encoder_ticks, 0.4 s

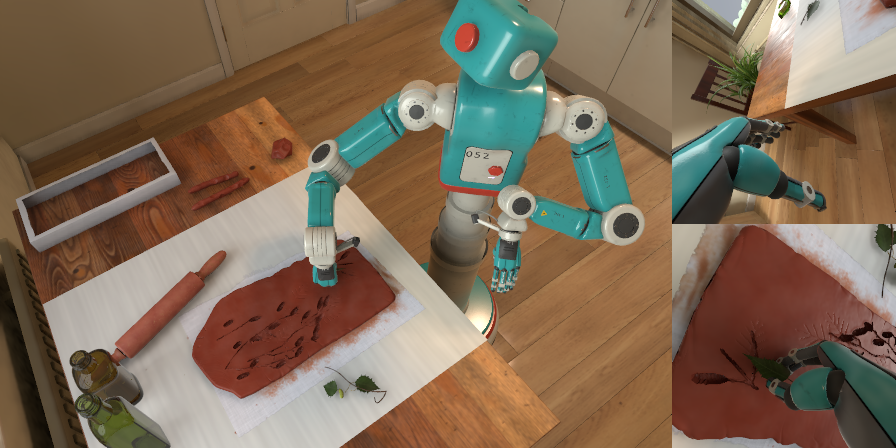R joints 30 53 -22 88 56 -96 -5, 295 -300 29, -61 -18 -77, 74 23 -64, 1, tips 11 27 81, 16 38 82, 5 38 82, -6 28 39, -14 27 35. L joints 41 36 -74 140 7 -105 79, 259 51 58, 0 0 -100, -100 0 0, 63, tips 10 8 81, 14 -69 82, 3 -70 83, -8 -70 80, -19 -69 68. Torso joints 303. Camera 830 -120 965, -57 -17 -80, -20 98 -6
2384,2655,1795,3053,2689,951,1988,1,11,27,81,16,38,82,5,38,82,-6,28,39,-14,27,35,2519,2455,1201,3641,2132,856,2949,63,10,8,81,14,-69,82,3,-70,83,-8,-70,80,-19,-69,68,303

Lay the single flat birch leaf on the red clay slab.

2336,2678,1836,3102,2705,1003,1999,6,11,23,81,16,41,83,5,41,82,-6,28,39,-14,27,35,2519,2455,1201,3641,2132,856,2949,63,10,8,81,14,-69,82,3,-70,83,-8,-70,80,-19,-69,68,303
